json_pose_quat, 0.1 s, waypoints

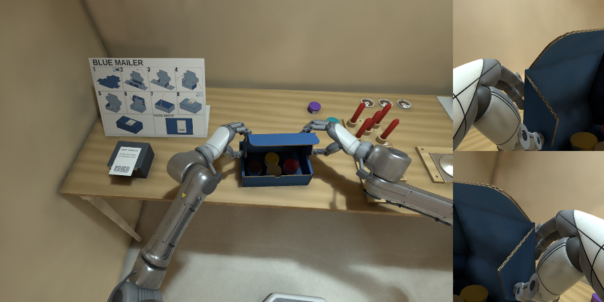R 641 88 134, 24 68 -69, 68 39 62, 45, tips 14 21 135, 25 83 135, 6 82 135, -12 82 132. L 615 296 132, 40 -60 -69, -76 21 -62, 46, tips 14 -20 134, 25 -83 135, 6 -81 136, -11 -82 132. Base. Camera 139 299 743, 58 7 -81, 10 -99 -1
{"right": {"position": [0.641, 0.088, 0.134], "rotation": [0.036, -0.391, -0.833, -0.389], "gripper": 0.045, "thumb": [0.014, 0.021, 0.135], "index": [0.025, 0.083, 0.135], "middle": [0.006, 0.082, 0.135], "ring": [-0.012, 0.082, 0.132]}, "left": {"position": [0.615, 0.296, 0.132], "rotation": [0.011, -0.493, 0.777, -0.390], "gripper": 0.046, "thumb": [0.014, -0.020, 0.134], "index": [0.025, -0.083, 0.135], "middle": [0.006, -0.081, 0.136], "ring": [-0.011, -0.082, 0.132]}, "base": [0.000, 0.000, 0.000]}

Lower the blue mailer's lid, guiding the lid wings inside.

{"right": {"position": [0.635, 0.086, 0.108], "rotation": [0.029, -0.363, -0.835, -0.413], "gripper": 0.039, "thumb": [0.014, 0.025, 0.134], "index": [0.025, 0.081, 0.135], "middle": [0.006, 0.079, 0.135], "ring": [-0.012, 0.076, 0.132]}, "left": {"position": [0.609, 0.296, 0.106], "rotation": [0.023, -0.463, 0.783, -0.415], "gripper": 0.044, "thumb": [0.013, -0.020, 0.134], "index": [0.025, -0.080, 0.135], "middle": [0.006, -0.081, 0.135], "ring": [-0.011, -0.083, 0.132]}, "base": [0.000, 0.000, -0.001]}
